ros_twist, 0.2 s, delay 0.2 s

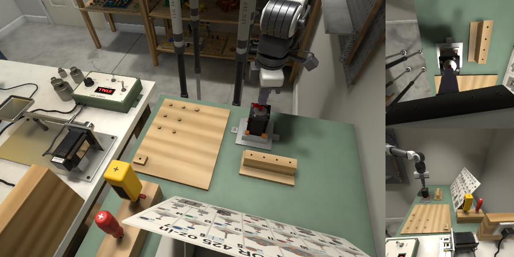R 620 278 157, 0 1 -100, 98 20 0, 0. Base. Camera 1103 255 612, -58 -23 -78, -29 96 -7

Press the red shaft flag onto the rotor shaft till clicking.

twist: {linear: {x: 0.000, y: 0.000, z: 0.088}, angular: {x: 0.00, y: 0.00, z: 0.00}}
gripper: {position: 0.060}
cmd_vel: {linear: {x: 0.000, y: 0.000}, angular: {z: 0.00}}
